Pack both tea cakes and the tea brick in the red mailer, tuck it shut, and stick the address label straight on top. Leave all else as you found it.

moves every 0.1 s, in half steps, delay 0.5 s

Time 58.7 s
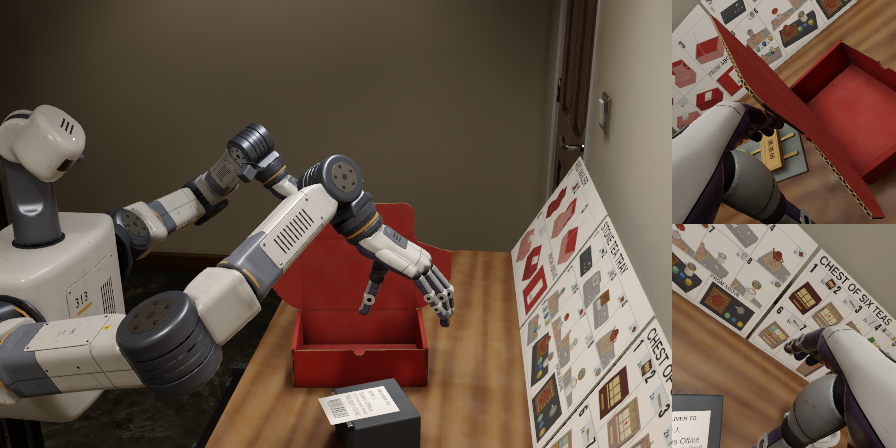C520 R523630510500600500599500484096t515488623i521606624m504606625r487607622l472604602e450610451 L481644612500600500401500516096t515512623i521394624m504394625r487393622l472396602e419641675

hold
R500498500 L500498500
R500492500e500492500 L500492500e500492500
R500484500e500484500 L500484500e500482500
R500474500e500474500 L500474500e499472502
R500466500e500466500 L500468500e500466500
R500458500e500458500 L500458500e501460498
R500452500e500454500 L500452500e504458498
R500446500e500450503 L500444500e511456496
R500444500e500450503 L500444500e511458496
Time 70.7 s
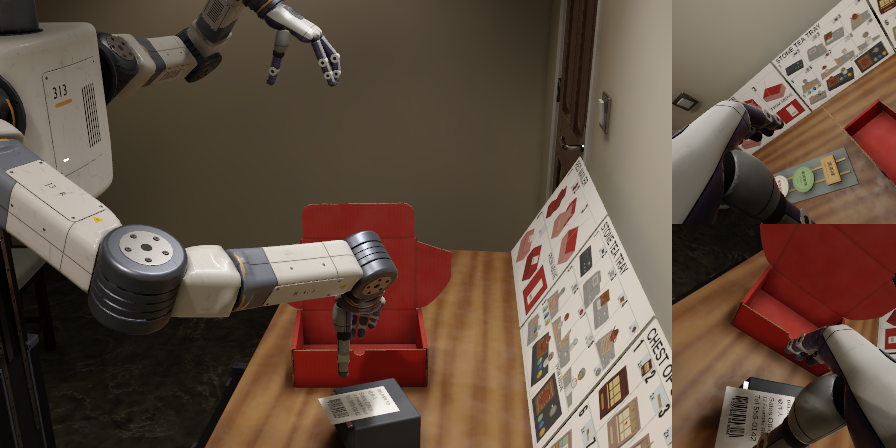C520 R502653528490599500502500600096t515488623i521606624m504606625r487607622l472604602e445588459 L484563626500600501401500516096t515512623i521394624m504394625r487393622l472396602e422560690

B500528499
B500513500
hold
hold
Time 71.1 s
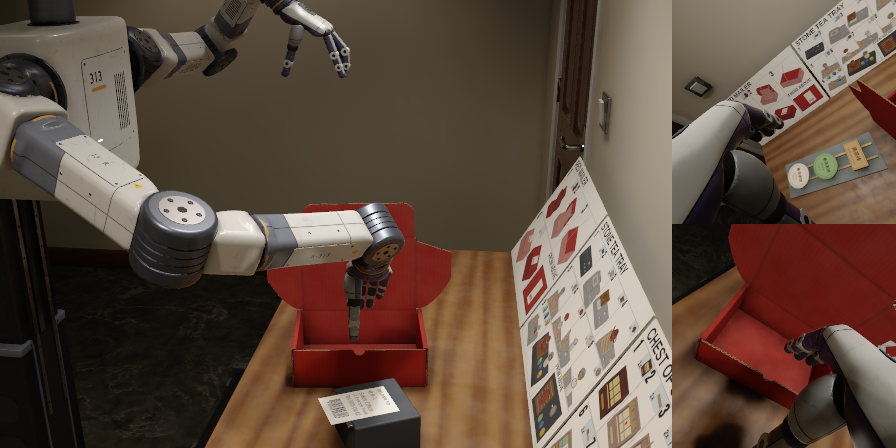C520 R505653552490599500502501600096t515488623i521606624m504606625r487607622l472604602e448588478 L488564650500600500401500516096t515512623i521394624m504394625r487393622l472396602e425560709

hold
hold
hold
R501516508t500503501i500497501m500496500r500497500l500498501 B500500500
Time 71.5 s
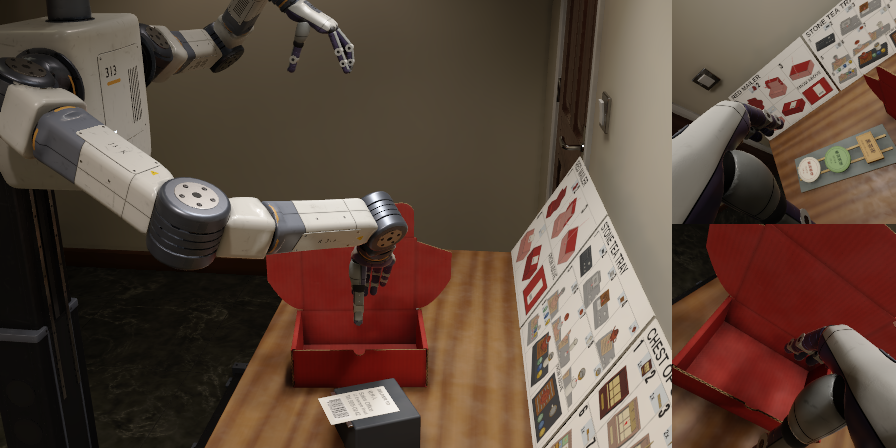C520 R507653562490599499502501600096t515488623i521606624m504606625r487607622l472604602e450588491 L490564661500600499401500516096t515512623i521394624m504394625r487393622l472396602e427560722

R501534506t500512501i500488501m500488500r500488500l500491505
R500554503m500488500r500488500l500492504
R501564506t500512500i500489500m500488500r500489500l500493503
R500568510t500511500i500489500m500488500r500488500l501489503
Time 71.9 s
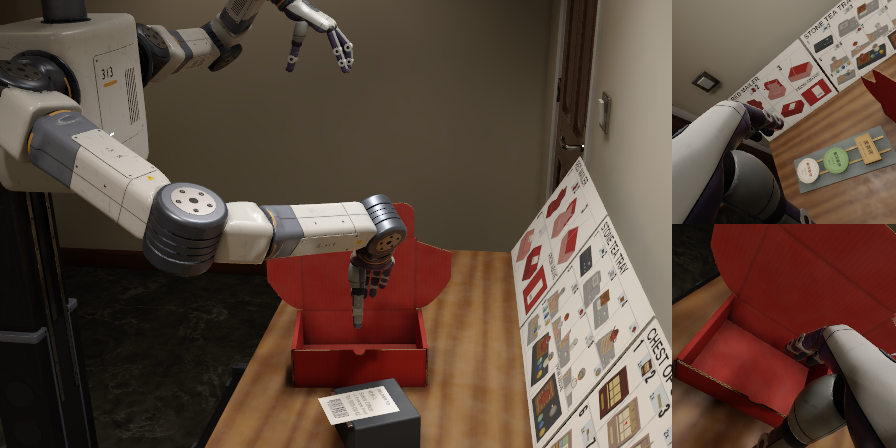C520 R507653560490599500503500600096t515488623i521606624m504606625r487607622l472604602e450588491 L489564658500600500401500516096t515512623i521394624m504394625r487393622l472396602e427560722

R501564511t500513500i500488500m500488500r500488500l500487502
R501556508t500513500i500489500m500488500r500488500l500489500
R500550503t500511500i500489500m500488500r500488500
R498546499500500500500t500510500i500488500m500488500r500488500l499492499
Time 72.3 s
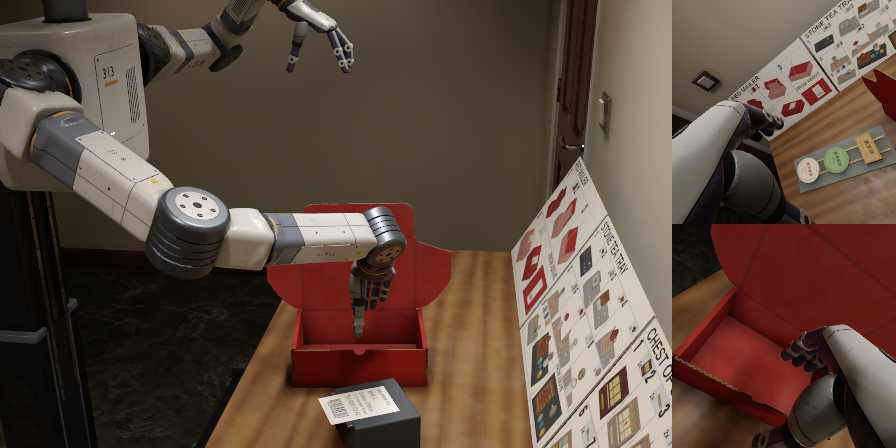C520 R507660561490599500503500600080t515499624i521594625m504595625r488595622l472595607e449591493 L489564658500600500401500516096t515512623i521394624m504394625r487393622l472396602e427560722

R500542497t500509500i500487500m500488500r500488500l499488500
R500536500t500510500i500494500m500495500r500495500e503508520
R502528501t500505500i500494500m500495500r500495500
R502514501t500504500m500497500r500497500
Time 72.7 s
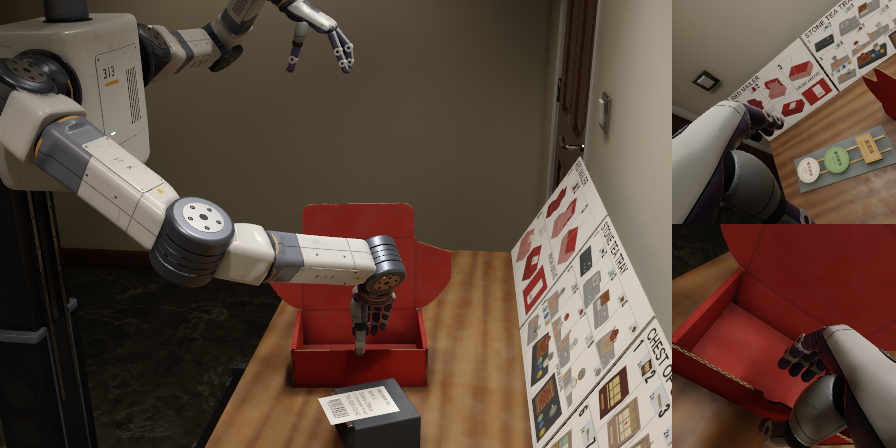C520 R507673563490599500502500600047t515516624i521578626m504578625r488578622l473579609e449598501 L489564659500600500401500516096t515512623i521394624m504394625r487393622l472396602e427560722

Rt500502499i500497499m500498499r500497500
Rt501511497i500494498m500497499
Rt500504499i500498499m500499499
Rt500508498i500496499m500497499
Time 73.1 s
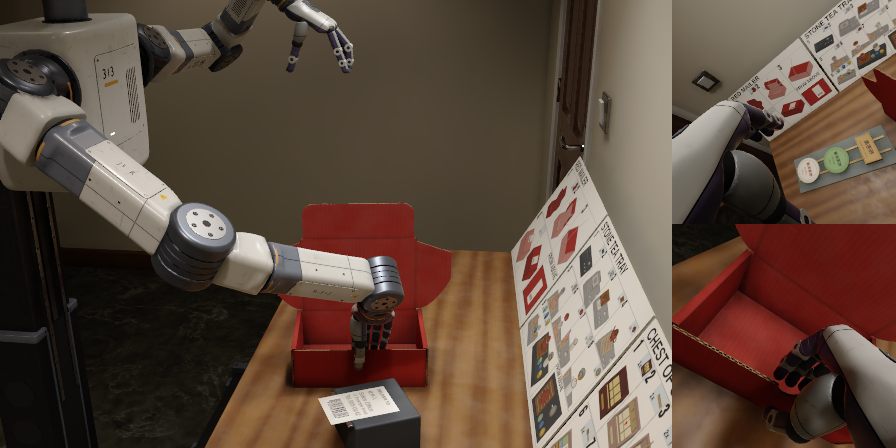C520 R507680563489599500502500600027t515526625i521567626m504568625r488568622l472568609e449601504 L489564658500600500401500516096t515512623i521394624m504394625r487393622l472396602e427560722

Rt499499502i500499501m500497501r500495500l500495500
hold
Rt500499502i500498501m500497501r500494500l500495500
Rt500504500i500496500m500495500r500494500l500495500
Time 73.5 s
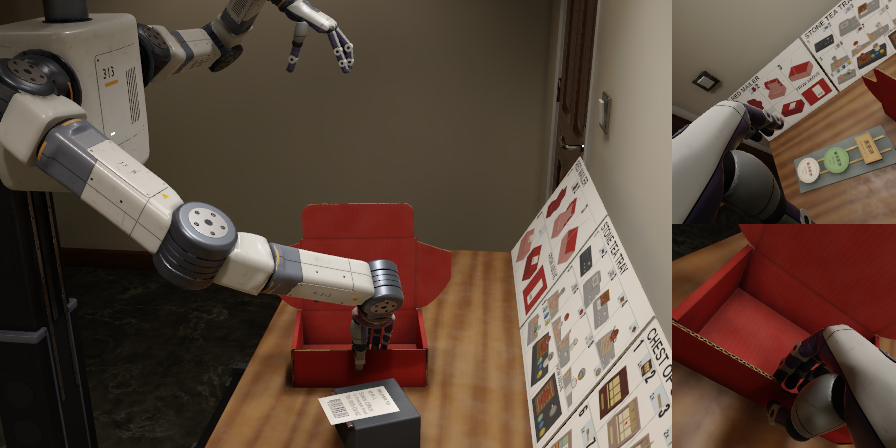C520 R507681563490599500502500600014t516534623i521561624m504564625r488565622l472567609e449601505 L489564659500600500401500516096t515512623i521394624m504394625r487393622l472396602e427560722

Rt500505500i500495500m500495500r500494500l500495500
Rt500505500i500495500m500495500r500494500l500495500
Rt500505500i500495500m500495500r500495500l501495500
Rt500500499i500495500m500495500l501495500
